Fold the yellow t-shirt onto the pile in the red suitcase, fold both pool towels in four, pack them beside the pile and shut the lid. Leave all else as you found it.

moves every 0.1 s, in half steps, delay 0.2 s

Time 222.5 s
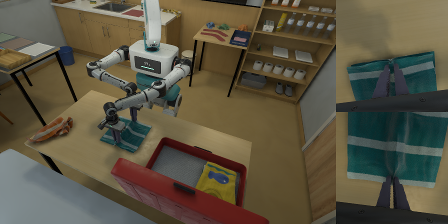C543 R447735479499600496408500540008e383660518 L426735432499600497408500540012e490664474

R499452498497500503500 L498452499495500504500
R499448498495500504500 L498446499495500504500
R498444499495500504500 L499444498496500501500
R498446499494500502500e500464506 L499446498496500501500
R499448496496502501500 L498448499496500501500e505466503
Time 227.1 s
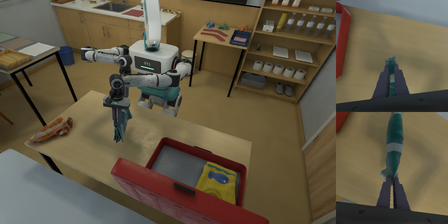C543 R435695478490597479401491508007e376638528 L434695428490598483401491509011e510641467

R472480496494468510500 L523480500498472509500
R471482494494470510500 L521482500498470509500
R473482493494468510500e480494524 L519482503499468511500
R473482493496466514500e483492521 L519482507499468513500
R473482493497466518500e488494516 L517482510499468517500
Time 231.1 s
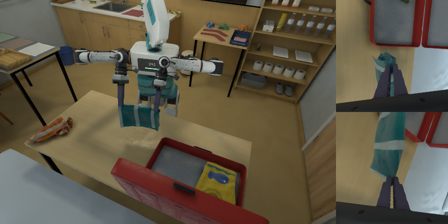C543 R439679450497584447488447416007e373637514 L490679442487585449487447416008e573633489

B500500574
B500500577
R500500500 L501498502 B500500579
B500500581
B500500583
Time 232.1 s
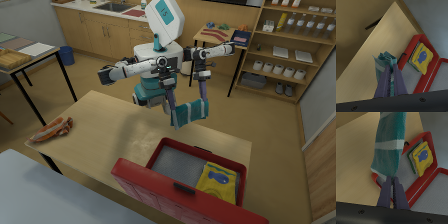C543 R516679447528585454537447424007e426637462 L563679470518585450537447424008e605633554

B500500579
B500500576
B500500573
B500500570
B500500566
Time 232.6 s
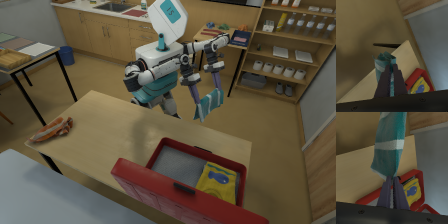C543 R553679463540585465558447439007e462637450 L590679499532585458558447439008e605633592

B500500562
B500500557
B500500552
R499500498 L499500498 B500500546
B500500541
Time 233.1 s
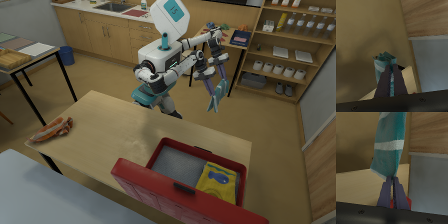C543 R578679484548584476572447455007e493637449 L605679528542585467572447455008e597633622

B500500535
B500500528
R498500499 B500500522
B500500515
L499500498 B500500509
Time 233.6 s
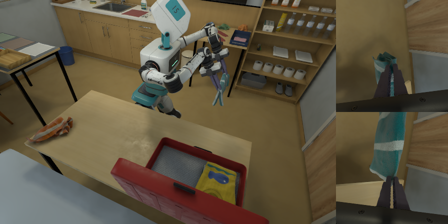C543 R590679499551584483577447466007e511637452 L611679546546585473578447466008e588633638

B501500503
R499500498 B507500500
B516500499
B526500500
L502502499501500502500 B535500500
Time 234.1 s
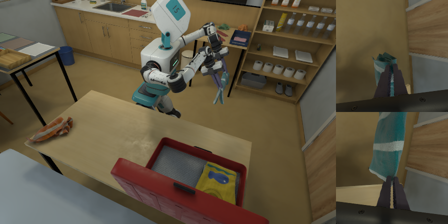C543 R592679502551584485578446468007e516637452 L612679550547585475579447468008e587633641

R502500499 B543500500
B550500500
B556500500
B561500500
L502500499 B564500500
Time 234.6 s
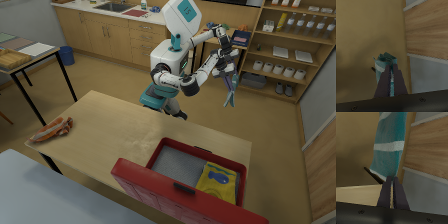C543 R609678496552584485578446468007e534637445 L628679543547585475579447468008e606632633

B567500500
B568500500
B567500500
B565500500
B563500500
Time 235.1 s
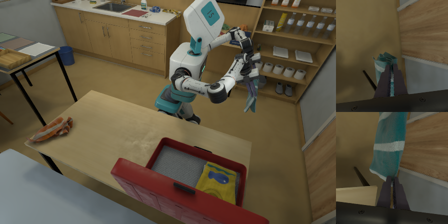C543 R645678481551584485578447468007e568637432 L665679529547585475579447468008e639632620

B559500500
B553500500
B546500500
B538500500
B530500500
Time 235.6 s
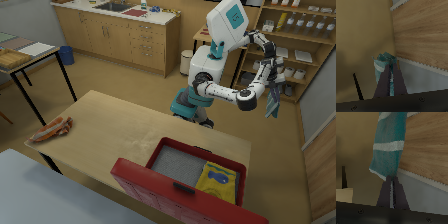C543 R677679469551585485578447468007e599637419 L696679517546585475579448468008e671633608

B522500500
B512500500
hold
B500500496
B500500489
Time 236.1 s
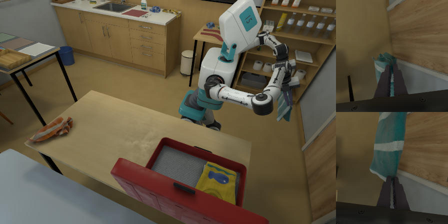C543 R690679464551585485579447468007e613637414 L710679511546585475579448468008e685633602

B500500481
B500500475
R498500499 B500500469
L499500498 B501500463
B501500457
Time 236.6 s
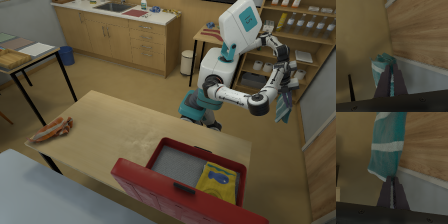C543 R687679459551584483577447465007e607637412 L709679506545585473577447465008e688633597

B500500451
R498498501500502500500 B500500446
R498498499 B500500441
L499500498500502500500 B500500437
B500500433
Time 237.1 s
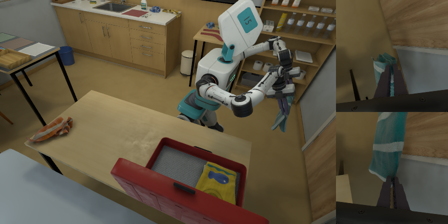C543 R671679441547584474569447451007e585637410 L701679483540585465570447451008e697632577

B500500429
B500500425
B500500422
B500500420
B500500419
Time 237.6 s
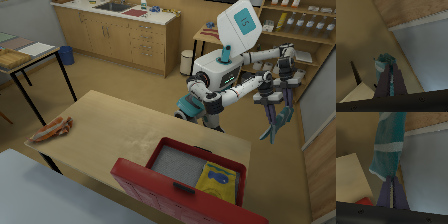C543 R644679420538584462554447435007e552637413 L684679453529585456554448434008e704633545

B500500418
B500500417
B500500417
B500500417
B500500418
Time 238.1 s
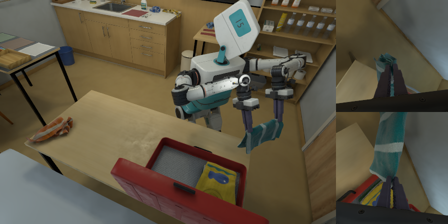C543 R605679406525584452531447421007e516637428 L653679425514585449531448421008e701633507

B500500419
B500500421
B500500424
B500500427
B500500430
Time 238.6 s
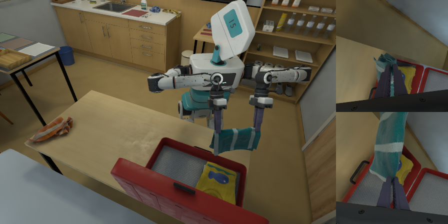C543 R564679405509584447505447416007e486637453 L616679408498585447505448415008e687633471

B500500434
B500500439
B500500444
B500500448
B500500453
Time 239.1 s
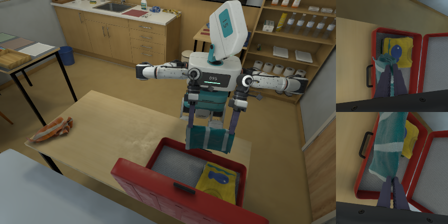C543 R534679413496584447485447417007e468637481 L584679404485585450485448416008e666633445

R502500499 B500500460
L502500499 B500500466
B500500472
B500500478
B500500485
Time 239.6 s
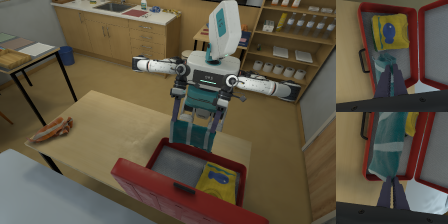C543 R512679424486584448469447421007e461637501 L559679405476585453469448421008e650633432

R502500499 L504500499 B500500491
hold
hold
hold
hold
